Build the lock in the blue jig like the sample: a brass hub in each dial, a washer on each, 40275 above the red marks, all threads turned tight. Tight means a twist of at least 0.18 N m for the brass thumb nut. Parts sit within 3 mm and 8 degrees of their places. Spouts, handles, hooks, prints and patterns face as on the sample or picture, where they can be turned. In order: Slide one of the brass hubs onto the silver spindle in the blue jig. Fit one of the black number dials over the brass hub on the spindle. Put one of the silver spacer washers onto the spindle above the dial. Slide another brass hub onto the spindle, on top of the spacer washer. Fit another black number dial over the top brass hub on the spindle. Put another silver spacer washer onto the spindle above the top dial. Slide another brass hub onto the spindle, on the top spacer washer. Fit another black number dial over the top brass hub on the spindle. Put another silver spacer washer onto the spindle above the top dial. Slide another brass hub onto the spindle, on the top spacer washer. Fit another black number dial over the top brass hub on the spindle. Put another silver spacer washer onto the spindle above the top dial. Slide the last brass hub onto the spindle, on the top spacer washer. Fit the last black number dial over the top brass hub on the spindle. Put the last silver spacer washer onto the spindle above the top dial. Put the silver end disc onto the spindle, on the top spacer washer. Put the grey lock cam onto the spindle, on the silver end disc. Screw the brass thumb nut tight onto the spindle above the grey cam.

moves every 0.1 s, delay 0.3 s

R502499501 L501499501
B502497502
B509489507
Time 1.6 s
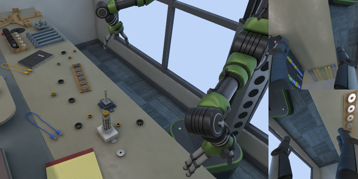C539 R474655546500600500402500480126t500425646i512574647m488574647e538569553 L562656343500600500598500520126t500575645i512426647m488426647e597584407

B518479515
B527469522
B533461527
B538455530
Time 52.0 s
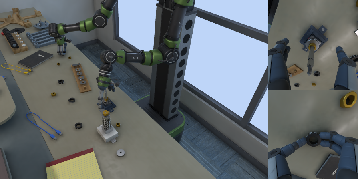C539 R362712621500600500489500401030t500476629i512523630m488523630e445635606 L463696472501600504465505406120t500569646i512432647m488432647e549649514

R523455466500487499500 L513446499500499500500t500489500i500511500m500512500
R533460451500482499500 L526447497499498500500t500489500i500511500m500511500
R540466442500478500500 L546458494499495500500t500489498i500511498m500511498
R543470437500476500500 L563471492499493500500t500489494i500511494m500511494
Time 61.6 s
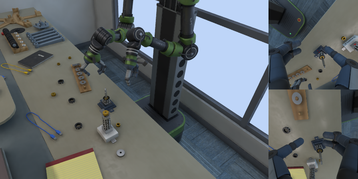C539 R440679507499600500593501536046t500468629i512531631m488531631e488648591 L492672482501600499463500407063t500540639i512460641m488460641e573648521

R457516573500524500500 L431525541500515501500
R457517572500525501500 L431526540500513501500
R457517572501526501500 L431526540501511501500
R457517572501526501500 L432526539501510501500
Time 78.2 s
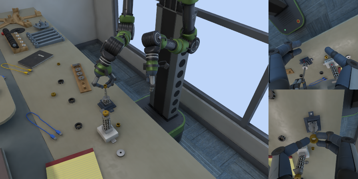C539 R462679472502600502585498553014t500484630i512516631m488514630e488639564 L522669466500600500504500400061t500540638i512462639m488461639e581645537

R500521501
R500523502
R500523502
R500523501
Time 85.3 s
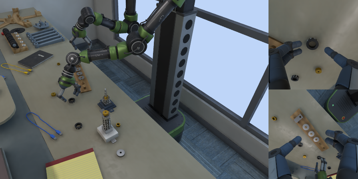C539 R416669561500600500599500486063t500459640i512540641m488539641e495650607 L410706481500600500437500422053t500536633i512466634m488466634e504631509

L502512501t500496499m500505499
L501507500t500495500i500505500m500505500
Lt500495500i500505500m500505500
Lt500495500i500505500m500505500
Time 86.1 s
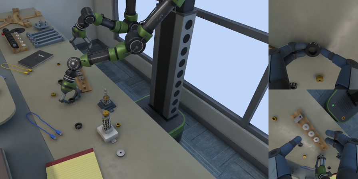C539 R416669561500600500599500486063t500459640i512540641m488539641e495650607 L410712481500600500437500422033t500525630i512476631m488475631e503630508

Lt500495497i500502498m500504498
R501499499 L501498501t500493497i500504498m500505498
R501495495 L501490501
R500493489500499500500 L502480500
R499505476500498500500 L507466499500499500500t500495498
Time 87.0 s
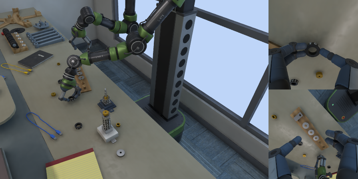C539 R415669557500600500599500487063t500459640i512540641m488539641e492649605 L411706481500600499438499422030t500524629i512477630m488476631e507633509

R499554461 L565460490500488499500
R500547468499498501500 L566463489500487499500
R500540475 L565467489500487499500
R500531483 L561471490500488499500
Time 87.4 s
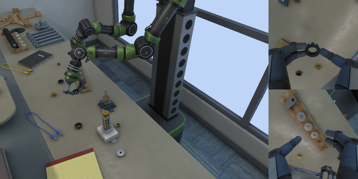C539 R414686542500600501600500492063t500459640i512540641m488539641e489649601 L424691479499600500444500417030t500524629i512477630m488476631e521641510

R500523490 L555476491500488499500
L547482492500490499500
R501506498 L539487494500491499500
L530492495500493499500
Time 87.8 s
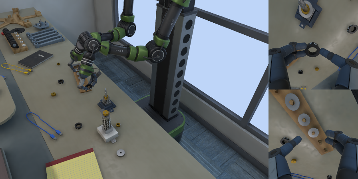C539 R414698535500600500600500493063t500459640i512540641m488539641e488649599 L444681476499600500456500410030t500524629i512477630m488476631e535646512

L522495497500495499500
L514498498
hold
hold
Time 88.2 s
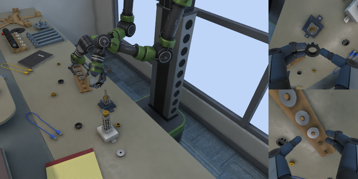C539 R414701534500600500600500493063t500459640i512540641m488539641e488649599 L456677474500600500465500406030t500524629i512477630m488476631e542648513

L501499500
hold
hold
hold
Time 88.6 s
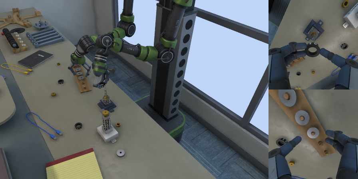C539 R414701534500600500600500493063t500459640i512540641m488539641e488649599 L458677474500600500467500406030t500524629i512477630m488476631e543648513

hold
hold
L501499501
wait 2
R500506501t500505493i500495493m500495493 L506500499
R499512501 L511501497501501500500
R499518501t500505493i500495493m500495493 L514502495502502500500
R500519501t500504495i500495495m500496495 L513505495
R500516501t500505497i500495497m500495497 L509514497502502500500
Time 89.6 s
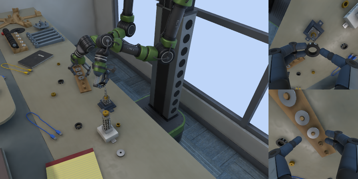C539 R414702534500600500600500493054t500463635i512535636m488535636e488649599 L459677473500600500466500406030t500524629i512477630m488476631e544648513

R501512501500500500500i500496498m500496498 L505524498
R501507501t500504499i500496499m500496499 L503535500
Rt500505499i500495499m500495499 L502541501
R500501500t500506499i500495500m500495500 L501537501
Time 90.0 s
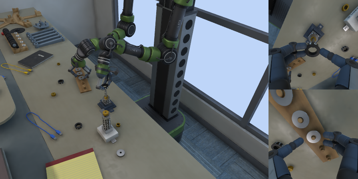C539 R414708534500600500600500493044t500469630i512530631m488530631e488649599 L462681472500600502464502407030t500524629i512477630m488476631e547649513

Rt500505500i500495500m500495500 L501529501
Rt500505500i500495500m500495500 L501521500
Rt500505500i500495500m500495500 L501516500
Rt500500499i500501500m500495500 L501511500
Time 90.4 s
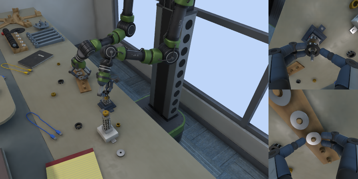C539 R414709534500600500600500493033t500474629i512525631m488525630e488649599 L462692472501600503464503407030t500524629i512477630m488476631e549649514

Rt500502499i500499500m500499500 Lt500496499m500506498
Rt500503498i500498499m500499499
hold
Rt500503499i500497499
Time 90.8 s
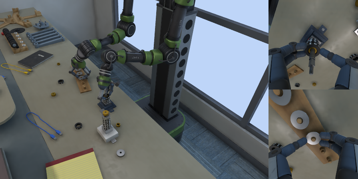C539 R414709534500600500600500493029t500476629i512524631m488522631e487649599 L463697472500600503464503407030t500524629i512477630m488476631e550649514

Rm500498499
Lm500505498
Rt500502500 Lt500499503i500500503m500499504
Lt500517514i500481515m500482514
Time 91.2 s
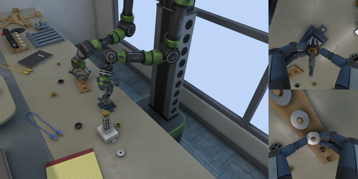C539 R414709534500600500600500493026t500478628i512522630m488521630e487649599 L463697472500600503464503407031t500524629i512477630m488476631e550649514

Rt500502500 Lt500538518i500461518m500462517
Ri500498500m500498500 Lt500547512i500454512m500456511
Lt500534503i500467502m500470503
hold
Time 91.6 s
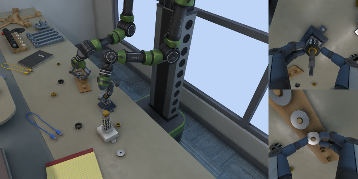C539 R414708534500600500600500493025t500479628i512522630m488521630e487649599 L463697472500600503464503407063t500540643i512460644m488459644e550649514

Lt500506499m500493499
Lt500503499
L500497501t500497499i500504500m500503499
R501500501i500497499 L500489501t500488500i500512500m500511500
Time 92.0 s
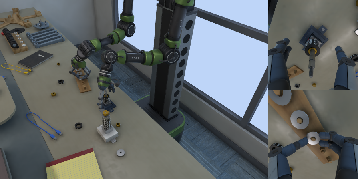C539 R414708534500600500600500493024t500480628i512522630m488521630e487649599 L463697472500600503464503407126t500575646i512427647m488428647e550649514

L500478501i500512500m500511500
R502499500t500502499 L500464500t500489500i500511500m500511500
L502452500t500490499i500511499m500510499
R502497500 L511446499500499500500t500490500i500511500m500510500
R501495501 L524446498500497500500t500489500i500511500m500511500
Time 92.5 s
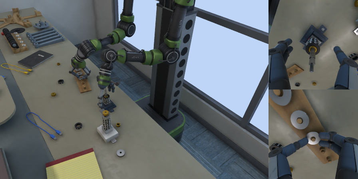C539 R414708534500600500600500493024t500479628i512521630m488521630e488649599 L463693472500600503464503407109t500564646i512439647m488438647e550649514

R501489501t500504499i500497499m500497499 L544457495499495500500t500488500i500512500m500512500
R501481500 L562469493499493500500t500489500i500512500m500511500
R504468495500498500500 L575480492499491500500t500489500i500512500m500511500
R510458487500495500500 L579485491499488500500t500489500i500512500m500512500
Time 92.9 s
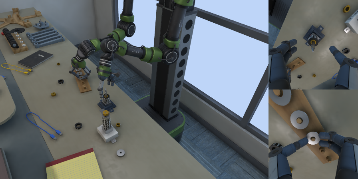C539 R414708534500600500600500493024t500479628i512521630m488520630e488649599 L466677472500600502466502406084t500552646i512451647m488450647e551649514

R520454473500491500500t500505498i500496499m500496499 L580488491499486499500t500489500i500505500m500511500
R531456459500487500500 L579489491499485499500t500495500i500505500m500505500
R539461448500484500500 L573491492499484499500i500501500m500501500
R544466442500482499500 L567492492499484499500t500496499i500505499m500503499
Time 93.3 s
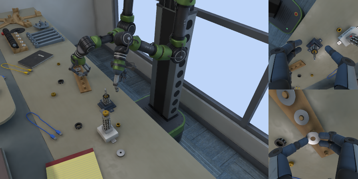C539 R416698532500600500600500496024t500480629i512521630m488520630e487649598 L489670469499600501475501403057t500538646i512465647m488464647e566649521

R546471439500481499500 L556496494499485499500t500498500i500502500m500502500
R548475437500481499500 L546500495499486499500t500496499i500502499m500503499
R548480436500481500500 L532505497499490499500t500499500i500500501m500501500
R549483436500482500500 L521507498500493499500t500501500
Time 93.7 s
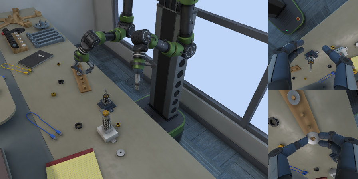C539 R428686516500600500599500513024t500480629i512521630m488520631e486648591 L511667467499600501492501400048t500533645i512469646m488468646e578647531

R549487436499483500500 L512506500t500501500
R548490437499484499500 L506504500500498500500
R545493441499486499500
R541495447499488499500 Li500500499
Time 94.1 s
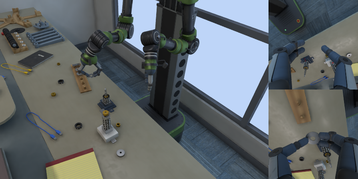C539 R443680496499600501594500533024t500480629i512521630m488520631e486645579 L521669466500600500503500400046t500532645i512469647m488469646e581645537

R535496456499490500500
R529498464499492500500
R522498473499494500500
R515499481
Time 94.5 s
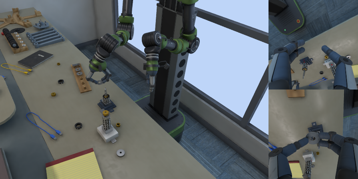C539 R457678478500600501588500547024t500480629i512521630m488520631e488641567 L522670466500600500504500400046t500532645i512469647m488469646e581645537

R509499489500498499500
hold
hold
hold
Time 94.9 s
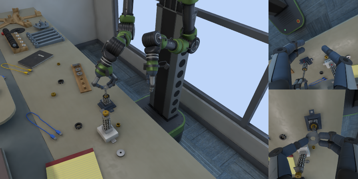C539 R464678469500600500585500552024t500480629i512521630m488520631e489638562 L522670465500600500504500400046t500532645i512469646m488469646e581645537

hold
hold
hold
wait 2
R500499503 L500499502
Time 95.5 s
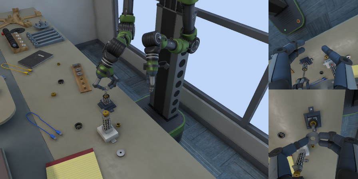C539 R465678468501600500585499553024t500480629i512521630m488520631e489638561 L522670465500600500504500400046t500532645i512469646m488469646e581645537

hold
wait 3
R497500507498500501500
R495500512
R494501515497500502500
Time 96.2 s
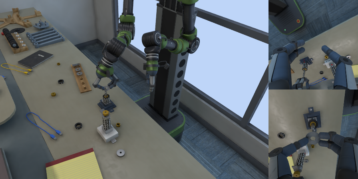C539 R465677468501600500585499553024t500480629i512521630m488520631e489638562 L522669466500600500504500400046t500532645i512469646m488469646e581645537

R495503514
R497507510498500501500
R499510506
R500512503
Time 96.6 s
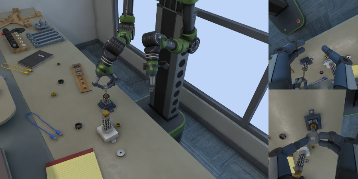C539 R463678472499600498585502553024t500480629i512521630m488520631e489640566 L522669466500600500504500400046t500532645i512469646m488469646e581645537

R500513501
R500513501
R500514501
R500514501
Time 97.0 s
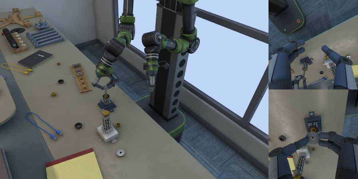C539 R463682473499600497585503553024t500480629i512521630m488520631e489641568 L522669466500600500504500400046t500532645i512469646m488469646e581645537

R500515502
R500518502
R500521502
R500521502
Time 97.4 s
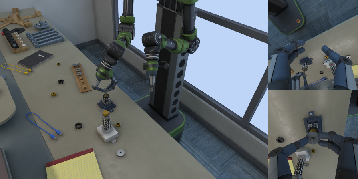C539 R462686473499600497585503553024t500480629i512521630m488520631e489641569 L522669466500600500504500400046t500532645i512469646m488469646e581645537

R500517502
R501511501
hold
hold
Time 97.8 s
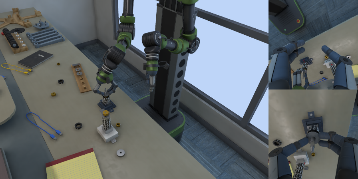C539 R462692473499600497585503553024t500480629i512521630m488520631e489642569 L522669466500600500504500400046t500532645i512469646m488469646e581645537

R500500502
hold
hold
Rt500503499i500498500m500498499
Rt500500499i500499500m500499500
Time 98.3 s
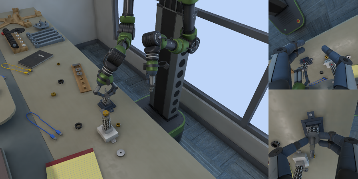C539 R463694473499600497585503553024t500480629i512521630m488520631e490642569 L522669466500600500504500400046t500532645i512469646m488469646e581645537

Rt500498500i500502500m500502500
Rt500497500i500503500m500503500
R500499501t500496500i500505500m500505500
Rt500492500i500508500m500508500
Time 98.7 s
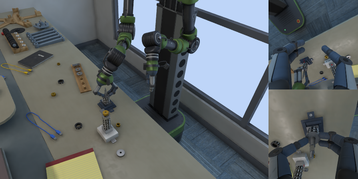C539 R463694473499600497585503553024t500479629i512521630m488520631e489642569 L522669466500600500504500400046t500532645i512469646m488469646e581645537

Rt500484508i500515509m500516508
Rt500486510
Rt500490508m500510507
hold
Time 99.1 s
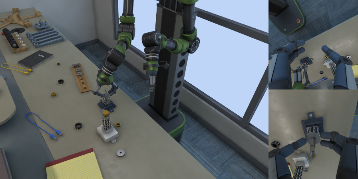C539 R462694473499600497585503553041t500470631i512529632m488529633e489642569 L522669466500600500504500400046t500532645i512469646m488469646e581645537

R500494501m500501501
R500485501
R500472502 L498496500
R498458502 L496491499500499500500
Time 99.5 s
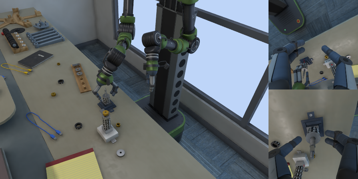C539 R462694473499600497585503553061t500460638i512538639m488539639e489642569 L522669466500600500504500400046t500532645i512469646m488469646e581645537

R489455509500502500500 L487492492500497500500
R473459519500505500500 L474500482500494500500
R458474531501509499500 L461512472500490500500
R446490539501512499500 L452523466500488500500
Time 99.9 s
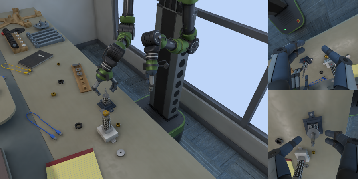C539 R462683473499600497585503552061t500460638i512538639m488539639e489641569 L521668465500600500505500400046t500532645i512469646m488469646e579646535

R440504544501513499500 L449532463499486500500
R437513545501514500500 L448538463499486500500
R438518546501514500500 L450540464499485500500
R438520545501515500500 L452541466499485500500
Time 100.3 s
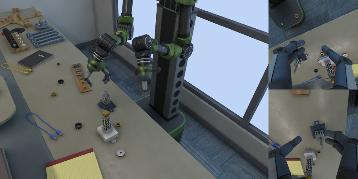C539 R447678483500600497590502543061t500460638i512538639m488539639e485643573 L508674455500600501517501401046t500532645i512469646m488469646e567649524

R438523546501515500500 L456540468500486500500
R438523545500515500500 L460537471499488500500
R438524545500515500500 L466533476499489501500
R439524545500514500500 L472528481499491501500
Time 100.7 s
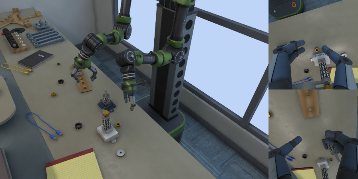C539 R427684497500600498596501528061t500460638i512538639m488539639e481644579 L493687443501600500532500405046t500532645i512469646m488469646e553649512

R440524544501514500500 L480523486499493501500
R440523544501514500500 L487518491
R443522541501513501500 L493513495
R448521538501512501500 L497507498500499500500
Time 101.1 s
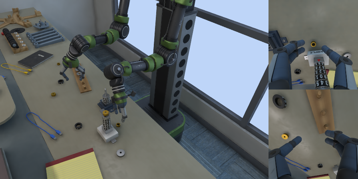C539 R407692510501600499599500513061t500460638i512538639m488539639e476644582 L483697436500600500542500409046t500532645i512469646m488469646e543647505

R456519533501510501500
R464517527501508501500
R473515520500506500500
R482514514
